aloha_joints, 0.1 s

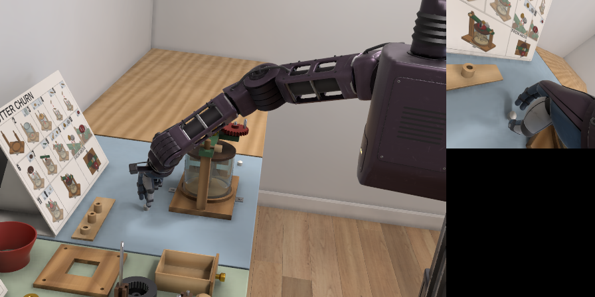R joints 73 24 -116 57 50 -61 112, 606 -228 31, 0 1 -100, 62 -78 -1, 26, tips 13 20 104, 20 59 106, 5 59 105, -8 34 56, -18 33 50. Torso joints 811. Base. Camera 157 967 710, 20 -90 -38, -96 -26 10
[1.265, 0.411, -2.018, 0.997, 0.877, -1.058, 1.955, 0.33, 0.013, 0.020, 0.104, 0.020, 0.059, 0.106, 0.005, 0.059, 0.105, -0.008, 0.034, 0.056, -0.018, 0.033, 0.050, 0.811, 0.000, 0.000, 0.000]

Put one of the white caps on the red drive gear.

[1.230, 0.384, -2.017, 0.936, 0.863, -1.036, 1.952, 0.21, 0.013, 0.025, 0.104, 0.020, 0.053, 0.106, 0.005, 0.054, 0.105, -0.008, 0.034, 0.056, -0.018, 0.033, 0.050, 0.811, 0.000, 0.000, 0.000]
